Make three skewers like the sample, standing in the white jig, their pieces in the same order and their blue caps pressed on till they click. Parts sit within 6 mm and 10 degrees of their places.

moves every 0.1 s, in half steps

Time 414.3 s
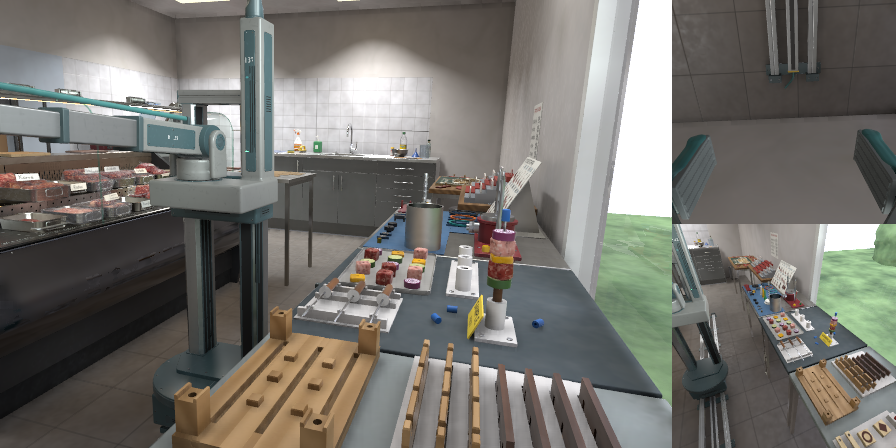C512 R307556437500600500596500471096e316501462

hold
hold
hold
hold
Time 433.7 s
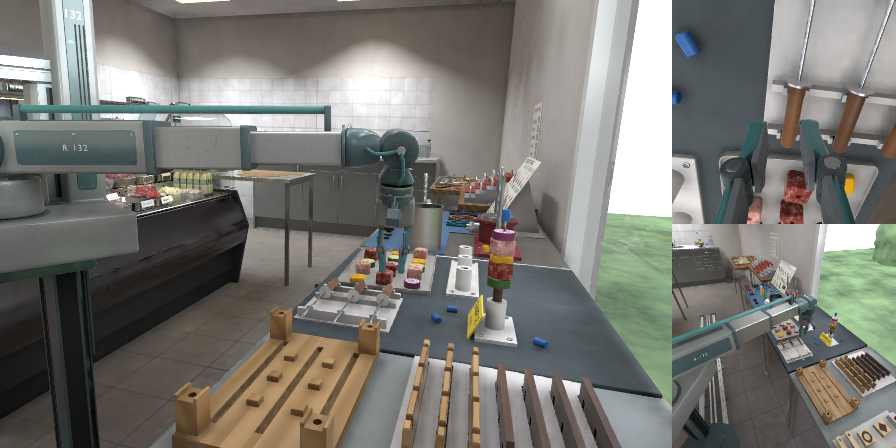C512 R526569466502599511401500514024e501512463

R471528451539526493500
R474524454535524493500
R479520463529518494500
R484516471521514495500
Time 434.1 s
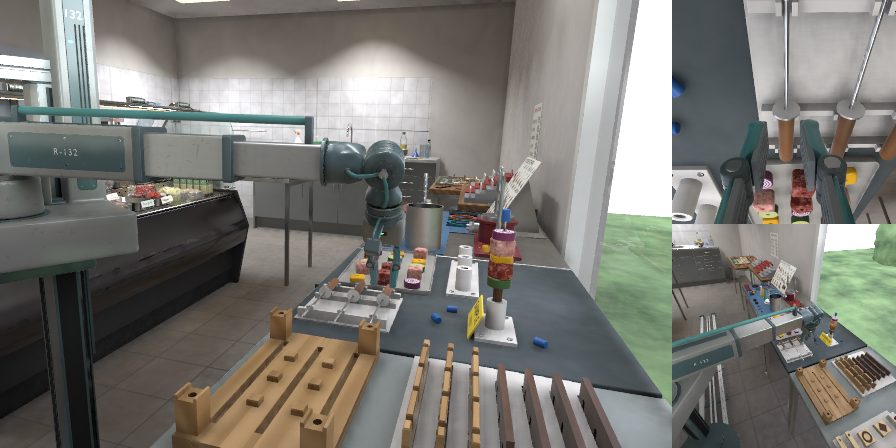C512 R522572459507596528403500525024e493517446

R492510485513508496500
R497504493
hold
hold
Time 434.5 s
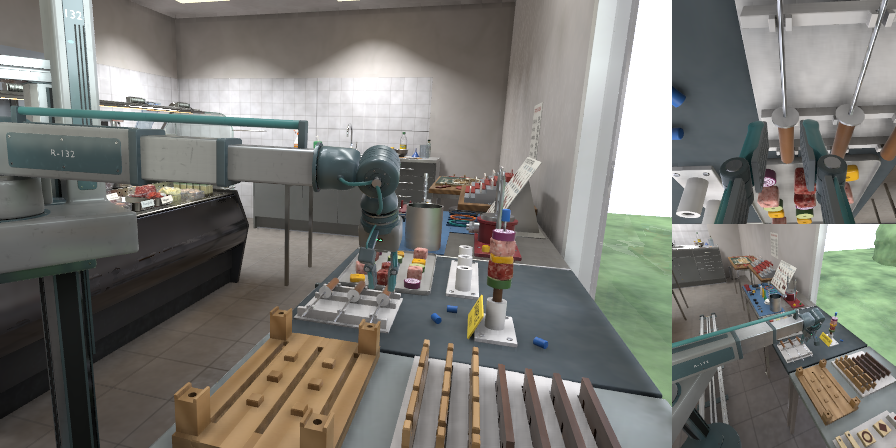C512 R521573457510594533404500529024e491519442

R498514500
R498530500
R498544500
R500550498
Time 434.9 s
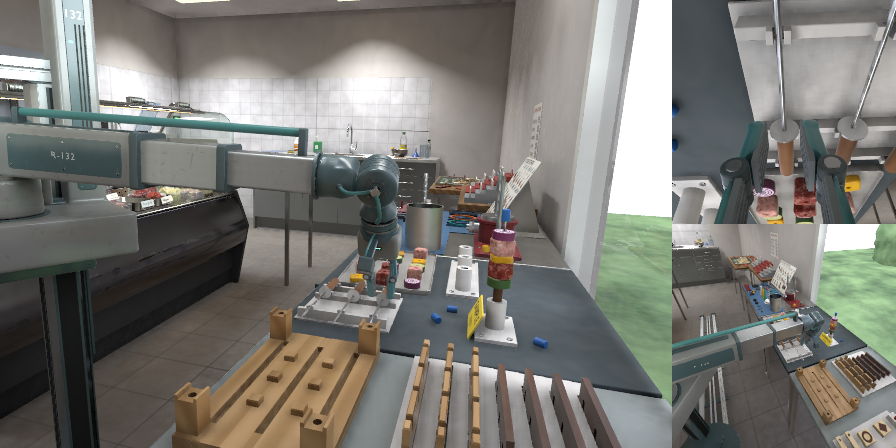C512 R521578457510594533404500529024e490523442

R500544498
R500536500
R500522500
hold
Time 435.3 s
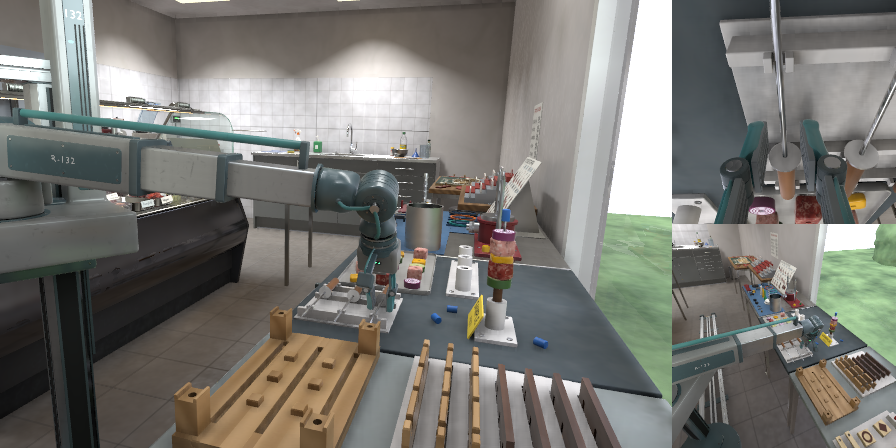C512 R521584457510594533404500529024e490528442

R500504500
R500502500500500500476
hold
hold
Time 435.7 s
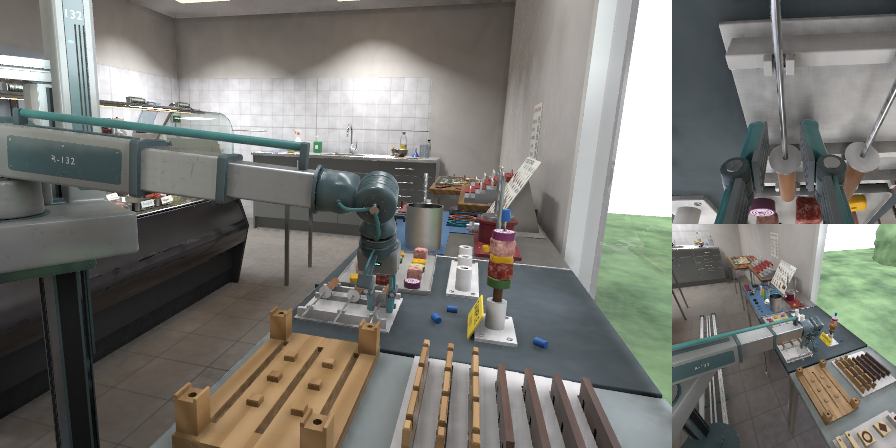C512 R521584457510594533404500529020e490529442

hold
hold
hold
hold
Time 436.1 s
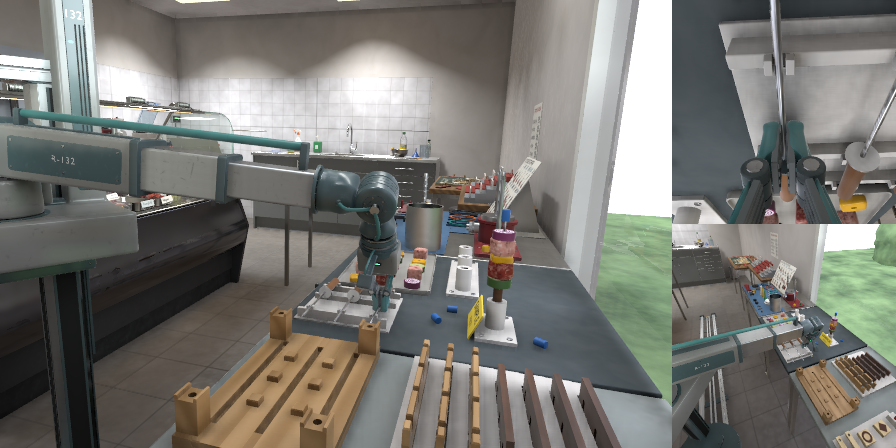C512 R521584457510594533404500529002e491529442

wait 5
R500498502
hold
hold
R500500500
hold
hold
R500474500
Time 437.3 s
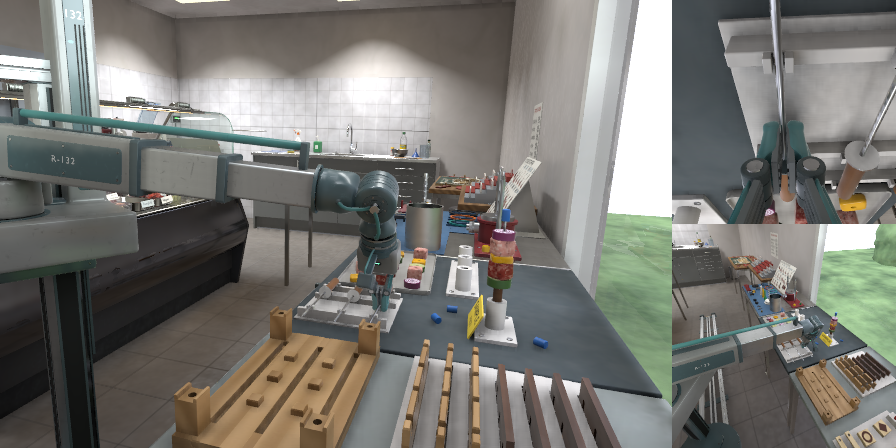C512 R521584457510594533404500529002e491529442

R503450505498498502500
R513436520490488503500
R527444538481478505500
R539456554471470506500
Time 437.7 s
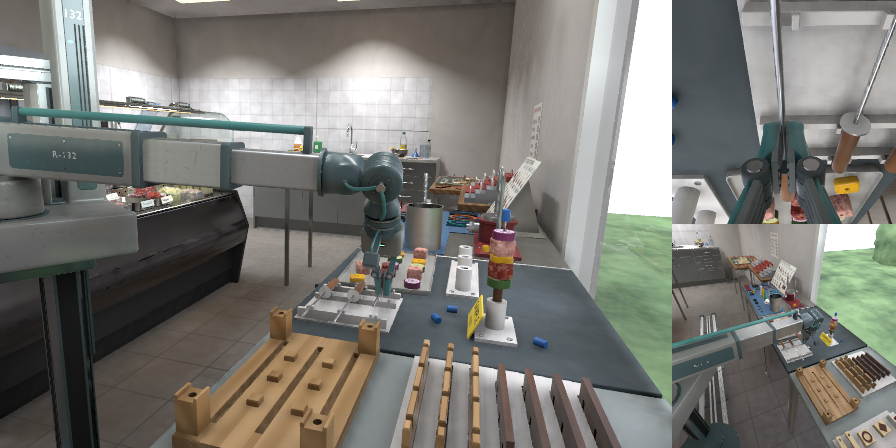C512 R523576459507595529403500524002e494520446

R546468561467466505500
R547474565465464505500
R549476566465464503500
R549478566464464501500
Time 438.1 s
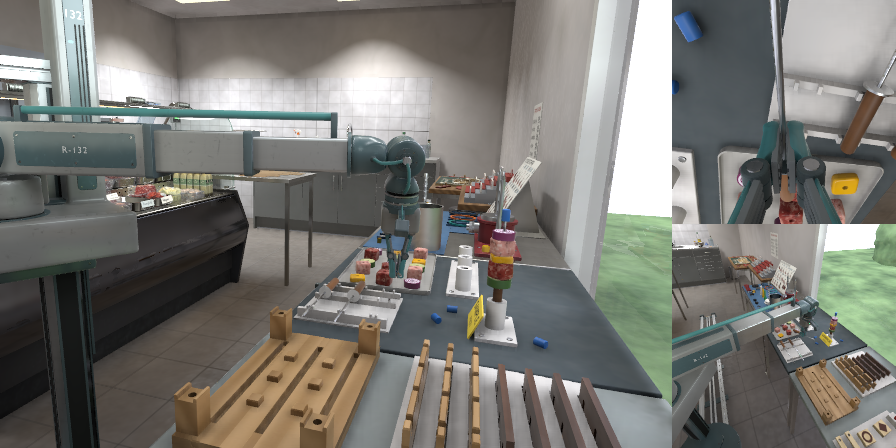C512 R530571470500599510400500504002e505514464

R549476566464464497500
R549476566464464495500
R549476566464466495500
R549476566465466493500
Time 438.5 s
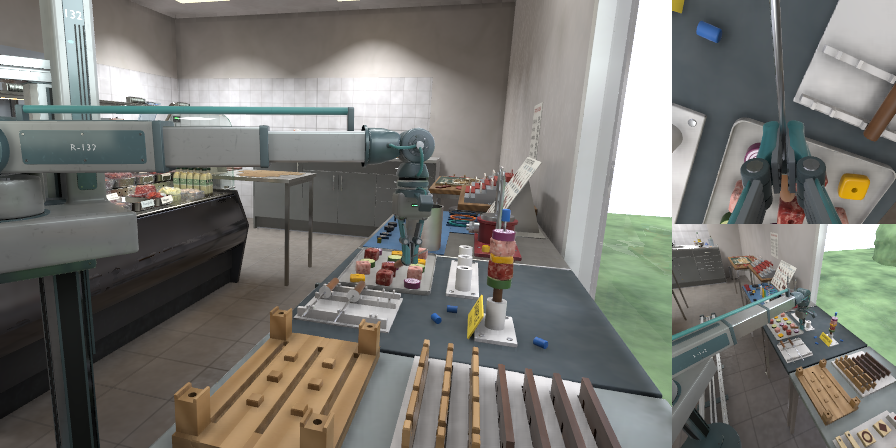C512 R539567481502599490401500483002e513511484

R549476568465464491500
R549476568465464489500
R551476568465464487500
R551476566468464485500
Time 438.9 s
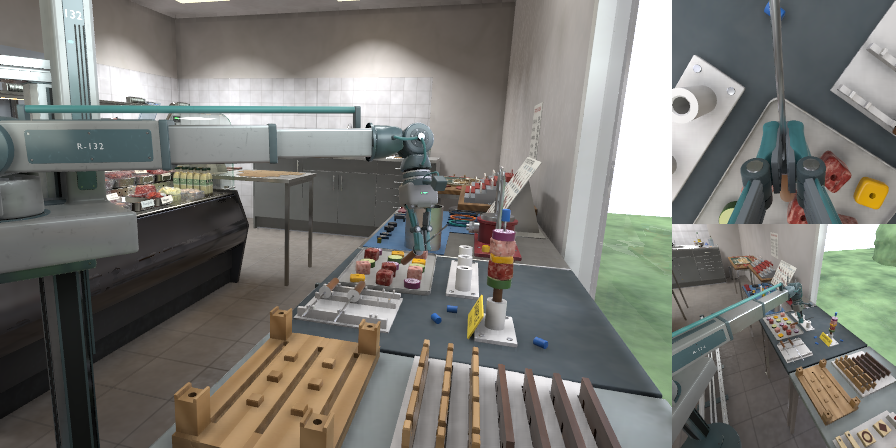C512 R547563492511595471407500463002e516510503

R551476566468464483500
R551476568468464481500
R551476568469464479500
R551474568471464480500
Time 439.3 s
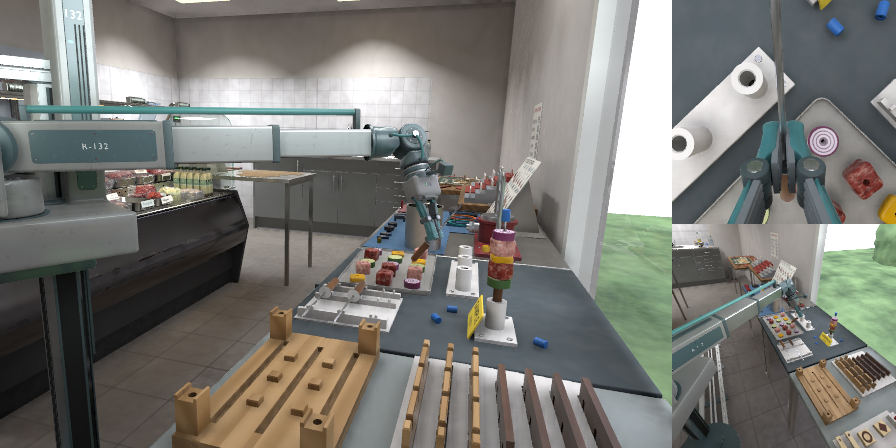C512 R554559501525588460415500447002e516510519

R551474568471464478500
R553474570473464476500
R553474568473464474500
R553474570476464472500
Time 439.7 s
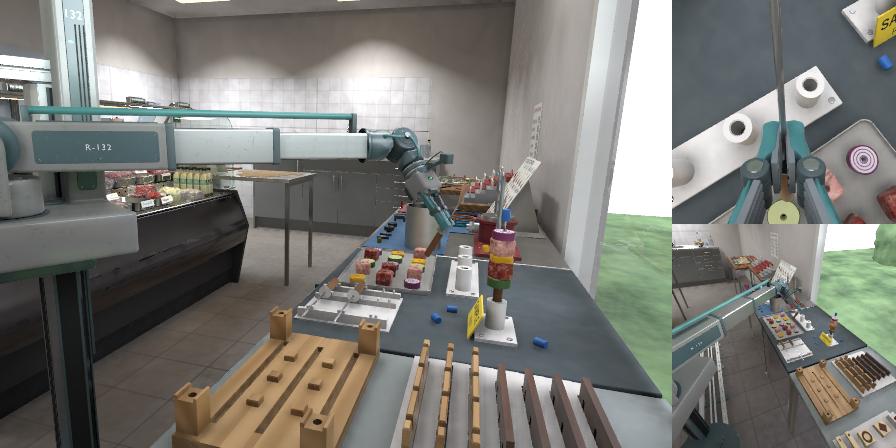C512 R564555514547574453429500429002e514513532

R551474568478464473500
R551474570478462471500
R551474570480462469500
R550474572482462467500
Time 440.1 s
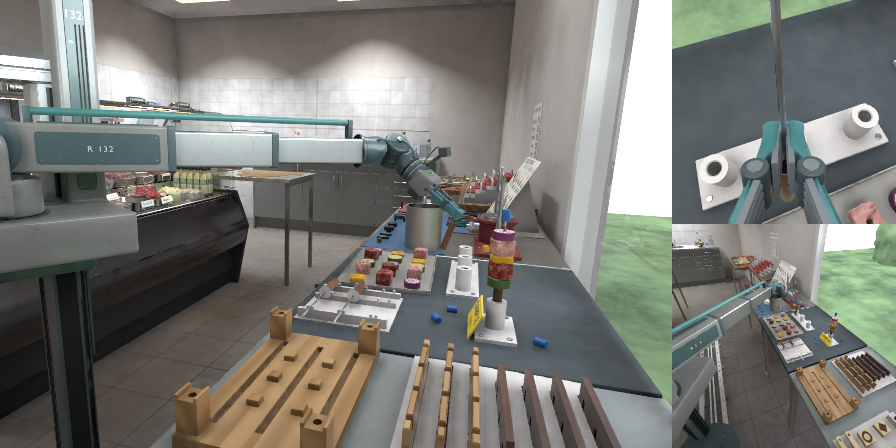C512 R572551524565561455444500417002e511517540

R550476572482464467500
R551476568484466467500
R548478563486468470500
R535496549491474477500
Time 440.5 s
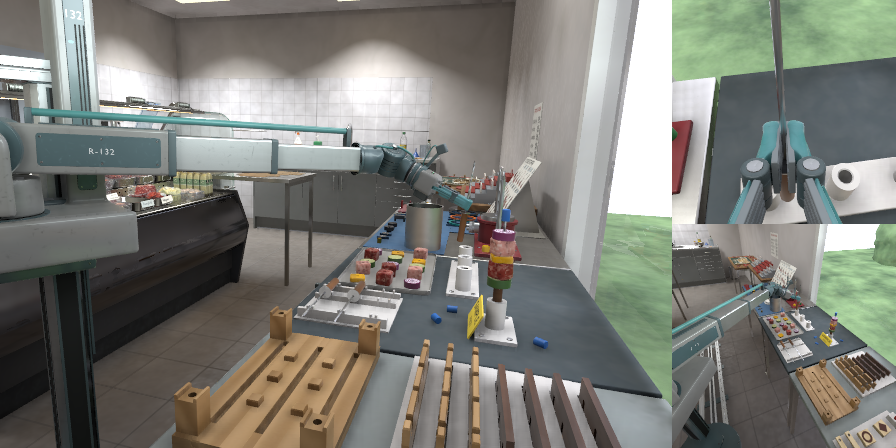C512 R581546537585541467463500407002e510522545

R522516533494482483500
R510522518
hold
R502504502500498500500
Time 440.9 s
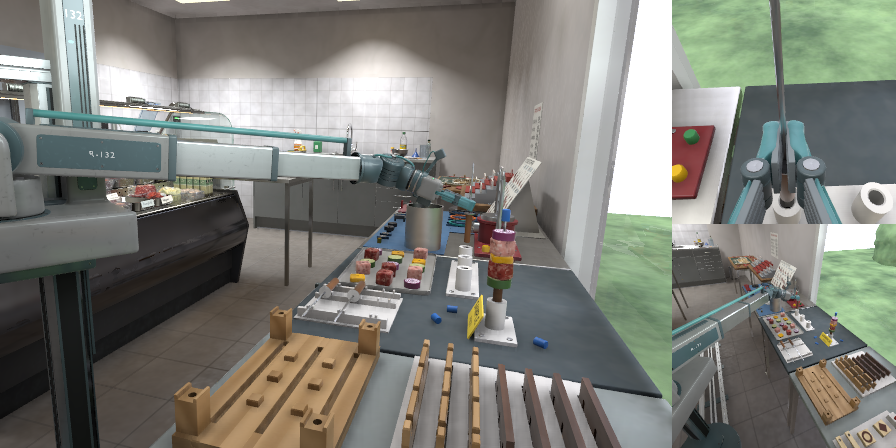C512 R584548541590534473471500404002e510527546

hold
hold
hold
R500512500
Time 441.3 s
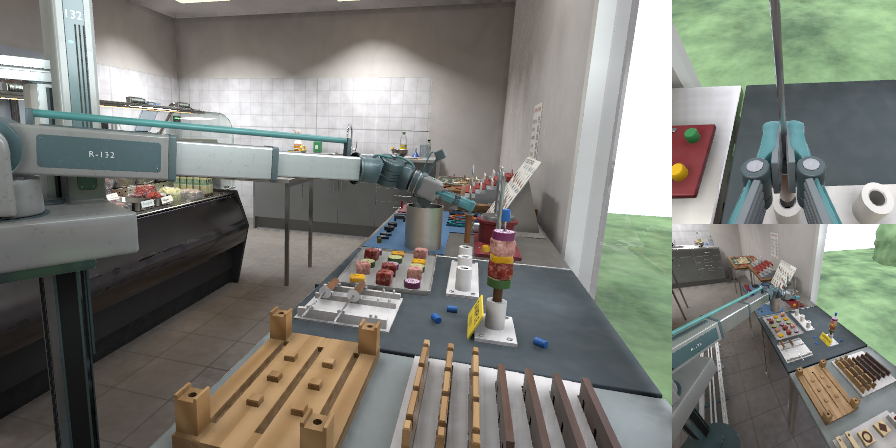C512 R584548541590534473471500404002e510527546

R500526500
R500536500
R500542500
R500550500
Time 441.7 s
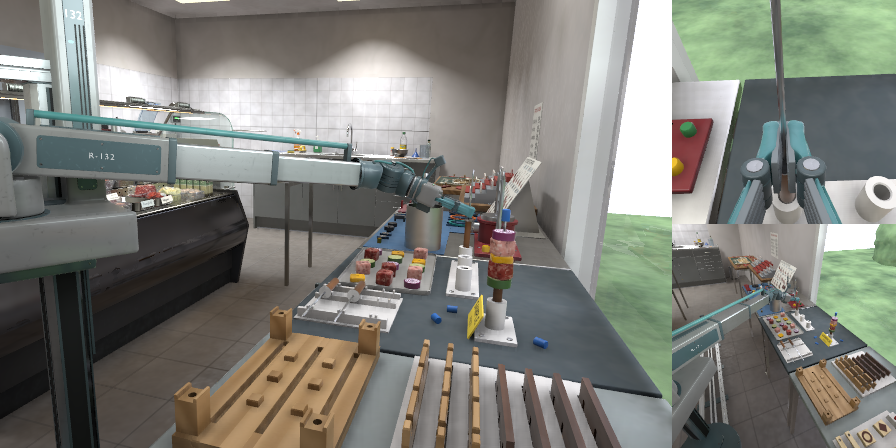C512 R584553541590534473471500404002e510532546

R500558500
R500556500
R500546500500500500518
R500528500
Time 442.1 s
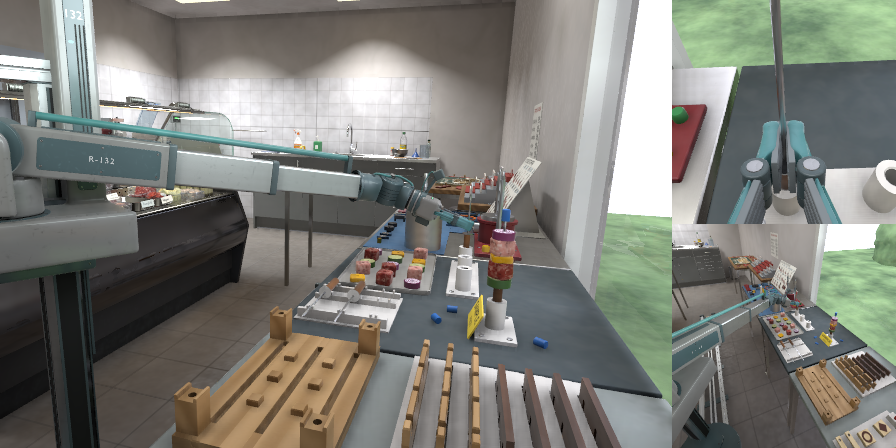C512 R584562541590534473471500404003e511540546

hold
hold
hold
hold
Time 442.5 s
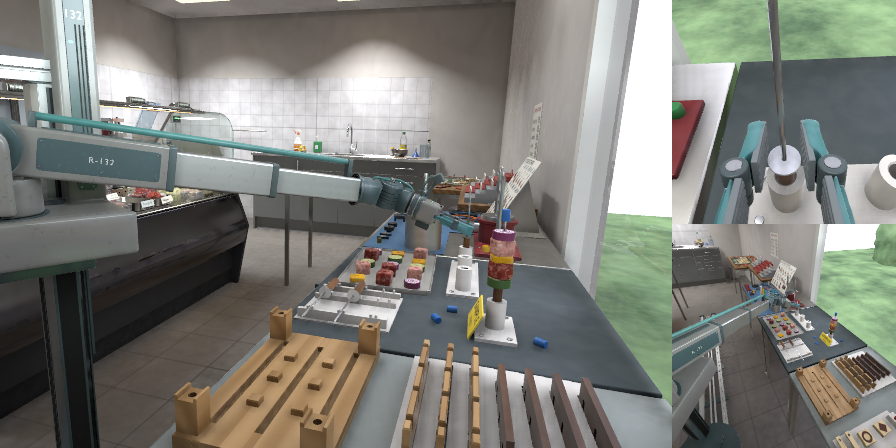C512 R584564541590534473471500404024e511541546

hold
hold
hold
R475498507
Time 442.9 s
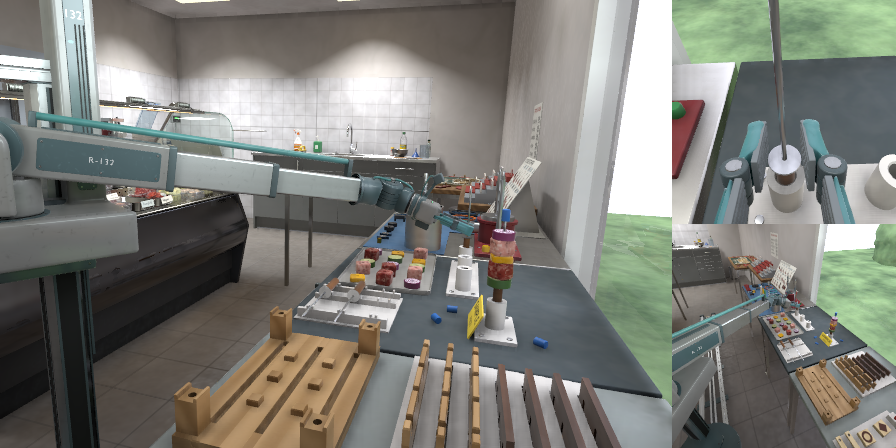C512 R584564541590534473471500404024e511541546

R448496509502502502500
R424496497503510510500
R417498476507520519500
R424502455510528526500
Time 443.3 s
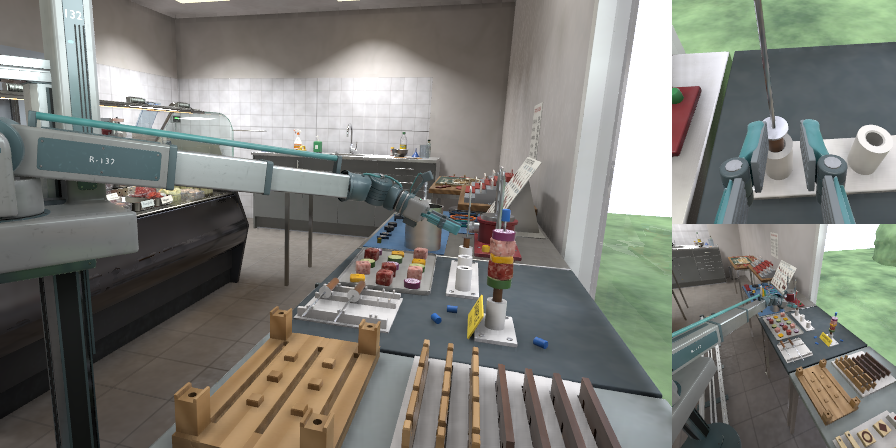C512 R576563541588537471469500405024e502538547

R433508442514534530500
R441508435516536533500
R445510434518536533500
R445510432518536531500
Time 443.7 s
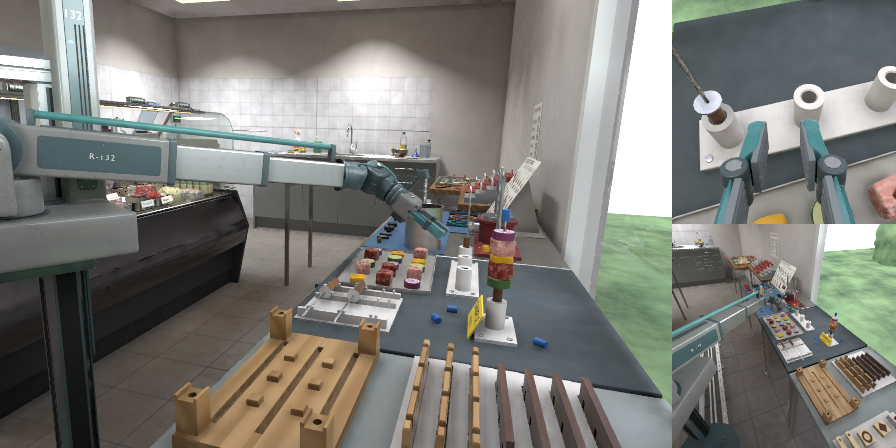C512 R564565531572556458449501414024e500531544

R445510432520536531500
R445510432522536529500
R445510434524536530500
R445510434524536528500
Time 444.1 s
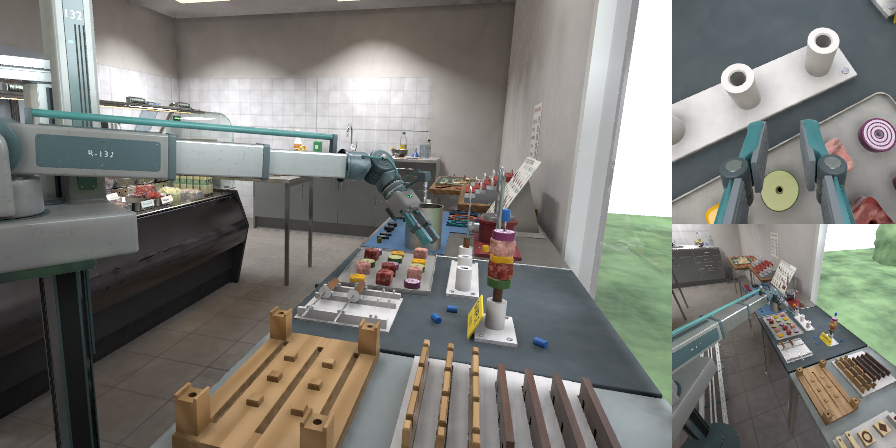C512 R554567519552572454433501426024e502524536

R445508434525536526500
R445508434527536524500
R445508434529536522500
R445508434529536520500
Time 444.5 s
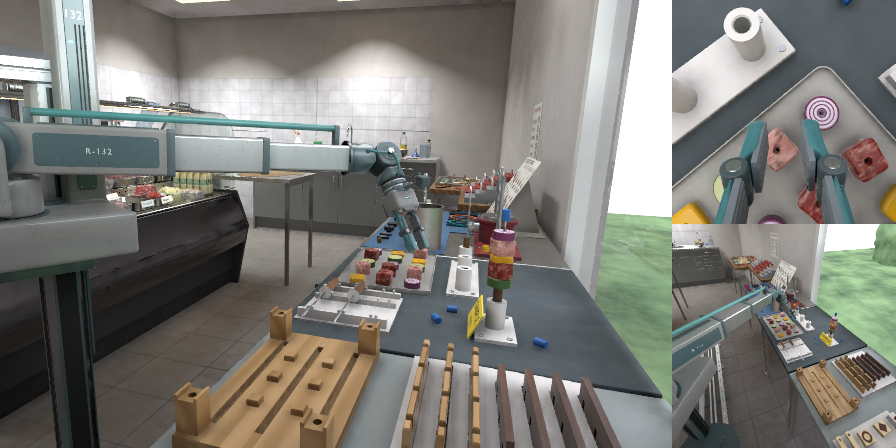C512 R545568508532585457419501441024e504519524

R445508434530536518500
R445508436532536519500
R446508436532536517500
R446508436534536515500
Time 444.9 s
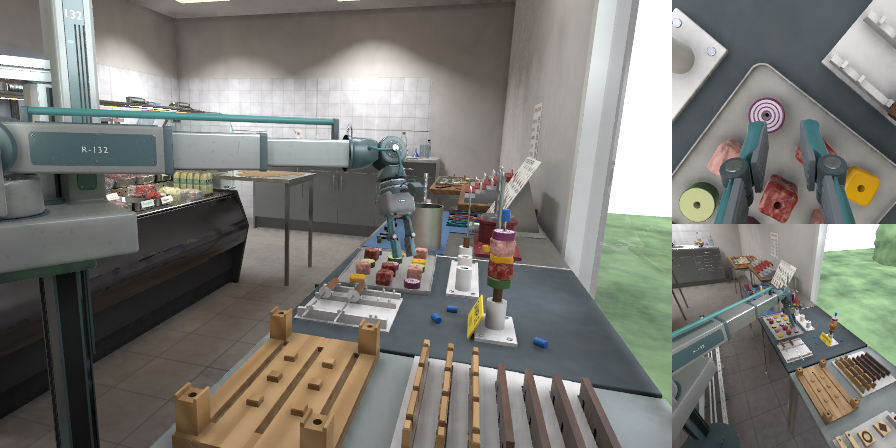C512 R536569498515594469409501459024e504516509

R446508436533536513500
R446508436535536511500
R446508436535536509500
R446508436535536507500
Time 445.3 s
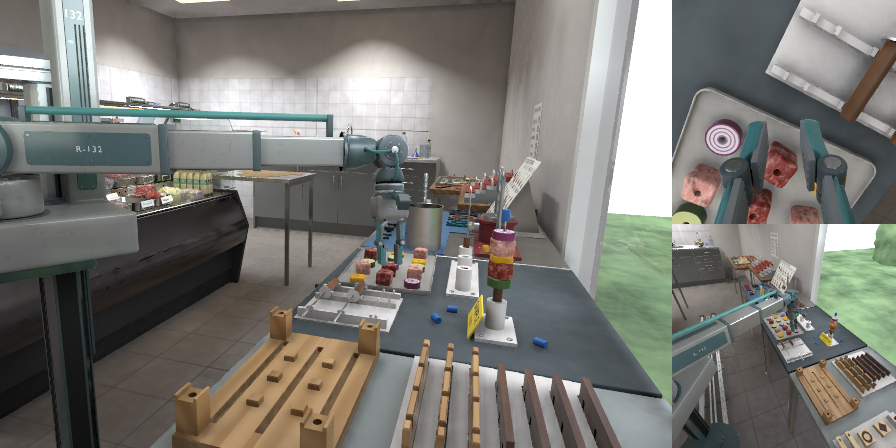C512 R527571487504599486402501479024e500515491

R446508436536536505500
R448506436536536503500
R448506436536536501500
R448506436536536501500
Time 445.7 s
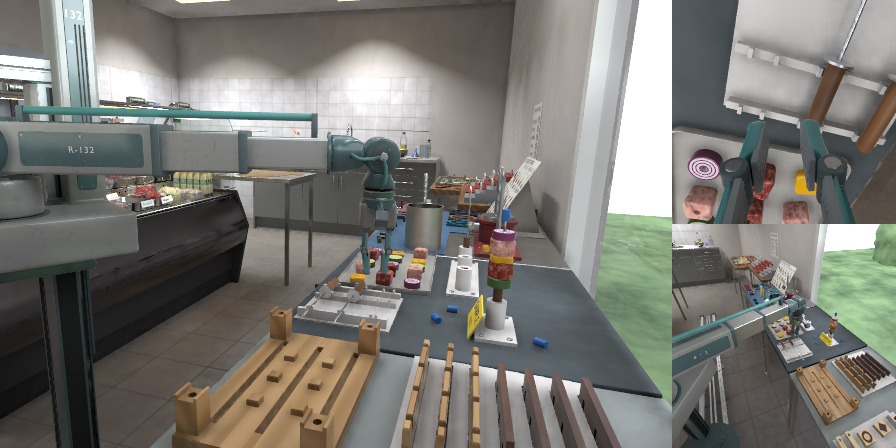C512 R518572476501600506400501500024e493515472

R448506436535536499500
R450506438533534497500
R456506443531532494500
R464504454525526493500
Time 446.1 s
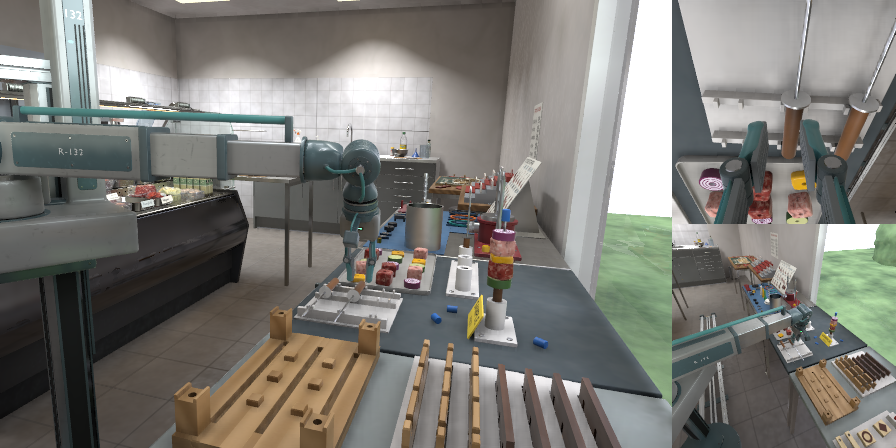C512 R511573467504597523402500518024e482518454

R473502466519520497500
R485502480510510497500
R493502491506504499500
hold
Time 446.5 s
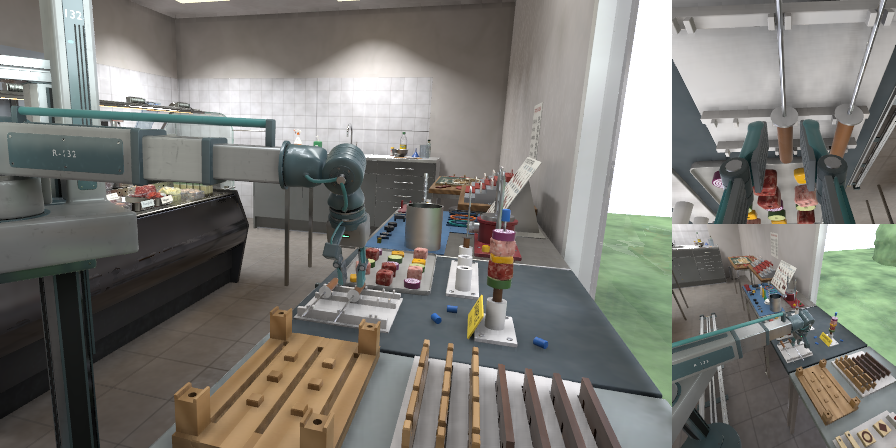C512 R507573462510594532404500528024e476519446

R500500500
hold
hold
R500514500
R500530500
